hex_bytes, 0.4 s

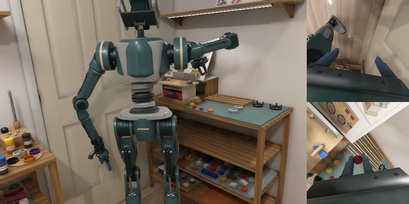R 350 304 1760, 39 88 26, 88 -44 16, 25. L -383 873 1505, 16 98 12, -62 0 79, 110. Base. Camera 1387, -2 28 96, 100 6 0

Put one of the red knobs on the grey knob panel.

AB866F5C77428FA238FED800800800800800800000800800800
